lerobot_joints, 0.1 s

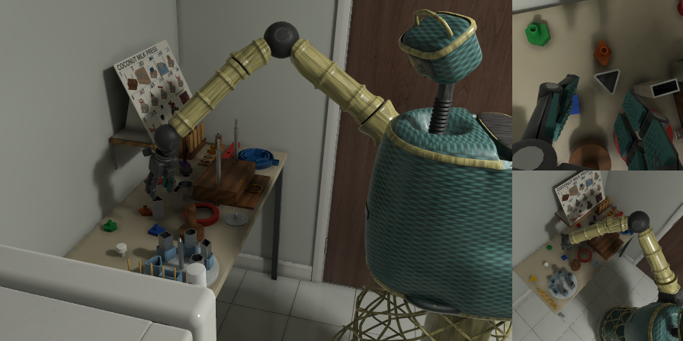R joints 129 17 25 90 -64 -47 -91, 883 -224 152, 24 -21 -95, -66 -75 0, 56. Torso joints 581. Camera 427 1236 1005, 7 -89 -46, -100 -9 2
{"j1.pos": 128.5, "j2.pos": 16.6, "j3.pos": 24.5, "j4.pos": 90.1, "j5.pos": -63.8, "j6.pos": -47.2, "j7.pos": -91.5, "grip.pos": 50, "t1.pos": 581.3}

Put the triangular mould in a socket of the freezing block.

{"j1.pos": 127.1, "j2.pos": 16.8, "j3.pos": 23.0, "j4.pos": 88.3, "j5.pos": -65.3, "j6.pos": -45.7, "j7.pos": -91.9, "grip.pos": 50, "t1.pos": 581.3}
